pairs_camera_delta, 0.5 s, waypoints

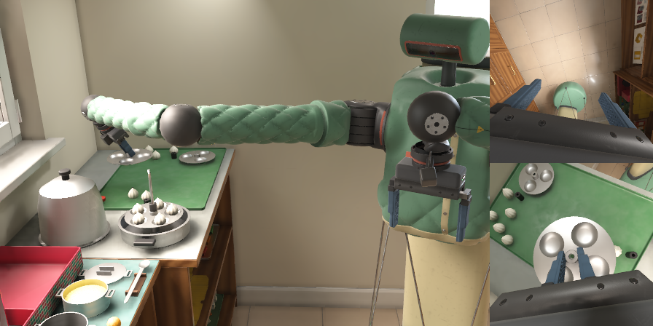R -405 -39 2045, 44 68 59, 60 27 -76, 23. L 330 116 1061, 5 93 36, -84 -16 52, 110. Base. Camera 830, -5 -93 -36

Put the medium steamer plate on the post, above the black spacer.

R: position x=+64 y=-17 z=-187 rotation rx=+0.4 ry=+1.5 rz=+0.4 grip=-23 | L: position x=+0 y=+0 z=+0 | base forward=+0 left=+0 turn_left=+0.0
